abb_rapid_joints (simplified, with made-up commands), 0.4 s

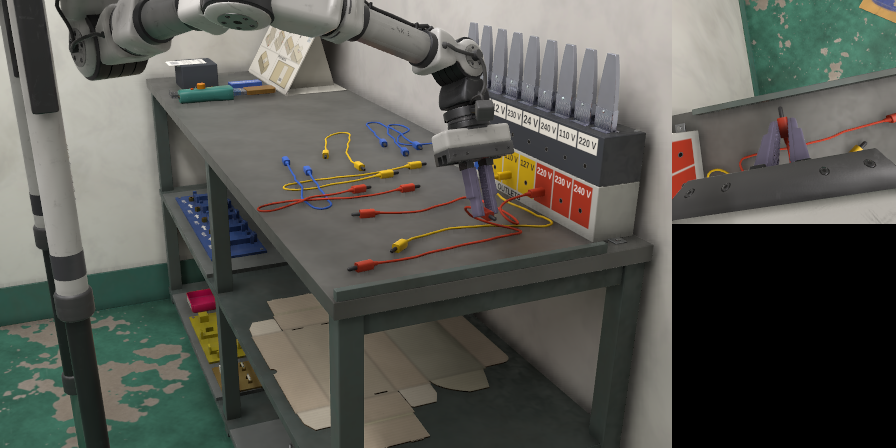R joints 75 109 -113 91 84 -74 109, 695 -410 77, -2 -43 -90, -100 5 0, 13. Torso joints 620. Base. Camera 22 -1338 489, 39 85 -36, 91 -42 -1
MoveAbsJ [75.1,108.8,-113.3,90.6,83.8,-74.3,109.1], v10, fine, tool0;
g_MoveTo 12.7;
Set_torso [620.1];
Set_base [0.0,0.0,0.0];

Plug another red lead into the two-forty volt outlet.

MoveAbsJ [75.6,105.8,-111.2,88.8,80.3,-61.1,76.4], v200, fine, tool0;
g_MoveTo 0.0;
